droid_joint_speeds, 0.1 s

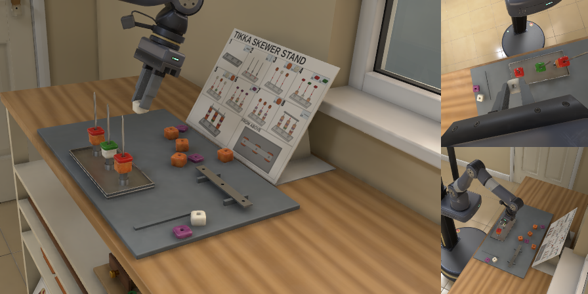R joints 14 43 60 -6 100 -16, 499 -131 208, -41 -1 -91, -4 100 0, 24. Torso joints 532. Base. Camera 56 -1072 585, 51 75 -42, 84 -54 6

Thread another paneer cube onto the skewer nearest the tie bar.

[-0.04, 0.01, -0.04, -0.01, 0.09, 0.14, 0.81, 0.000, 0.000, 0.000, 0.00]
